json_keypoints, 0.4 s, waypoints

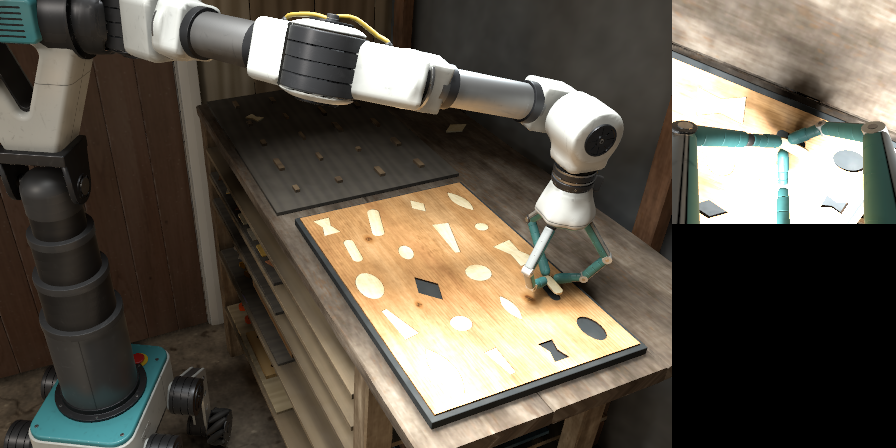R -113 -881 14, 3 1 -100, -93 -36 -3, 13, tips 0 -10 165, 12 6 167, -13 6 168. Base. Camera -1008 -644 716, 83 9 -56, 11 -99 0
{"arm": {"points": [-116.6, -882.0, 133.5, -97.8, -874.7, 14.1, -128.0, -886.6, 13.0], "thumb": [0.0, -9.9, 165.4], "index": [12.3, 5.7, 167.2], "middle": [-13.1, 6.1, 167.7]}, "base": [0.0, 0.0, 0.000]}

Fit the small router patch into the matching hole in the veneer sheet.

{"arm": {"points": [-113.0, -882.3, 129.3, -99.9, -877.2, 9.7, -118.6, -884.3, 9.1], "thumb": [0.0, -9.2, 165.4], "index": [6.3, 3.9, 164.4], "middle": [-8.0, 4.4, 164.6]}, "base": [0.1, -0.1, 0.000]}
